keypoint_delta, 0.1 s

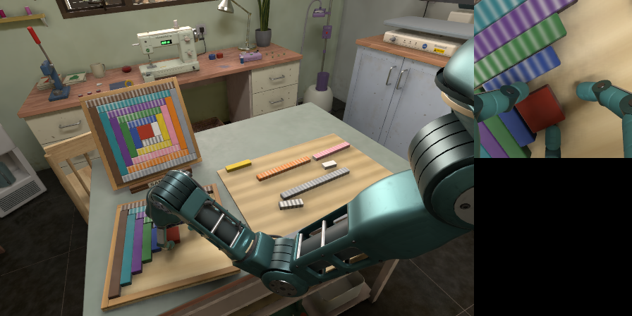R -195 544 423, -4 99 16, 71 14 -69, 58, tips 0 -38 153, 32 18 152, -33 19 153. Base. Camera 583, -4 60 80, 100 7 0

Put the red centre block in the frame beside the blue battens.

R497499511503501497497500503t500500500i500500500m500500500 B500500500
